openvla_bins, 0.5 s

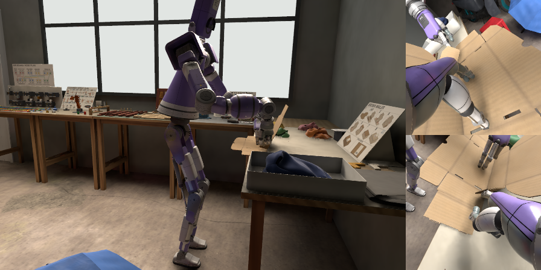R 301 68 1339, -11 99 -6, 35 10 93, 0, tips 31 78 95, 26 143 97, 5 40 64, -10 38 58. L 338 37 1623, 9 98 16, 16 -18 97, 93, tips 15 7 124, 24 -100 126, 6 -100 125, -10 -40 66. Base. Camera 1165, 2 -98 -20

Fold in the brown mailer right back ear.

127 125 181 137 163 130 0 128 128 128 130 128 128 128 128 128 128 128 128 128 128 128 128 128 128 197 128 125 128 128 129 128 128 131 128 128 128 125 128 128 128
